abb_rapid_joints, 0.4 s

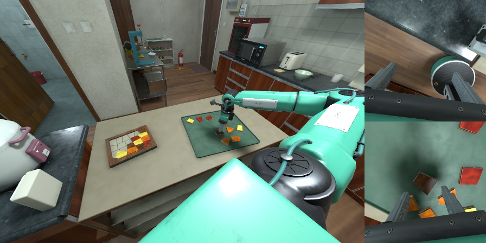R joints 66 96 -82 110 -94 74 -10, 401 -584 889, 0 -1 -100, 42 -91 1, 62. L joints 102 78 -92 109 96 -98 31, 498 464 1057, 0 0 -100, 0 -100 0, 110. Torso joints 631. Base. Head -37 42. Camera 120 -51 1428, 59 -45 -67, -61 -79 0
T_ROB_R: MoveAbsJ [65.8,96.1,-82.3,109.7,-93.7,73.9,-10.3], vmax, fine, tool0;
T_ROB_R: g_MoveTo 62.2;
T_ROB_L: MoveAbsJ [101.8,77.8,-92.0,108.6,95.5,-98.2,31.3], vmax, fine, tool0;
T_ROB_L: g_MoveTo 110.0;
Set_torso [630.6];
Set_base [0.0,0.0,0.0];
Set_head [-37.5,42.2];

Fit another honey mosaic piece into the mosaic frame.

T_ROB_R: MoveAbsJ [67.8,99.8,-87.7,102.8,-91.1,70.2,-27.2], vmax, fine, tool0;
T_ROB_L: MoveAbsJ [101.8,77.7,-92.0,108.6,95.5,-98.2,31.3], vmax, fine, tool0;
Set_base [0.0,-0.1,0.0];
